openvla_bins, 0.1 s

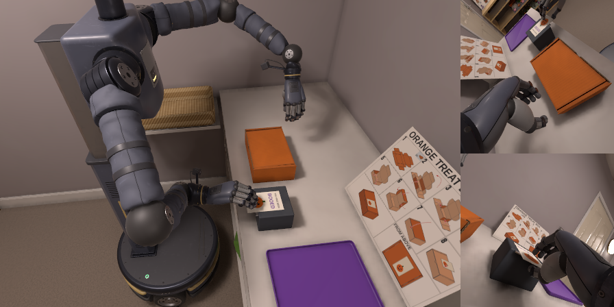R 63 151 906, 82 48 31, 56 -57 -60, 24, tips 15 27 124, 21 66 125, 4 67 125, -12 67 122, -27 69 109. L 225 -159 1132, 2 62 79, -9 -78 62, 40, tips 15 -20 124, 21 -74 125, 4 -74 126, -12 -75 122, -27 -77 109. Base. Camera 1602, -3 -74 -67

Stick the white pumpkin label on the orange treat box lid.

128 128 128 128 128 128 63 128 128 128 128 128 128 128 128 128 128 128 128 128 128 128 128 128 128 128 128 128 106 128 128 128 128 128 128 128 128 128 128 128 128 128 128 128 128 128 128
